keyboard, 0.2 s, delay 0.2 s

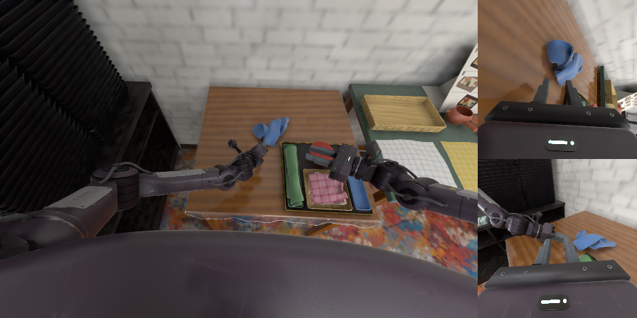R 237 527 326, -81 26 53, 55 1 84, 26. L 89 677 449, 38 52 76, 67 -72 15, 32. Base. Head 3 60. Camera 1433, 0 87 50, 100 0 0

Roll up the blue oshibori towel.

L> d5 f3 w2 k3 q6 l5
